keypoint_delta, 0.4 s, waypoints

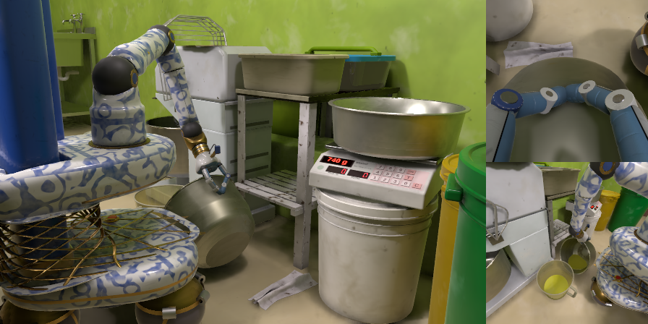R -73 462 1310, 43 72 -54, -90 34 -26, 0, tips 0 -7 141, 6 1 142, -8 3 147. Camera 769, 0 26 96, 100 -1 0

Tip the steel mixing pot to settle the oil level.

R500494500508500506488507500t500510493i481491486m529485476
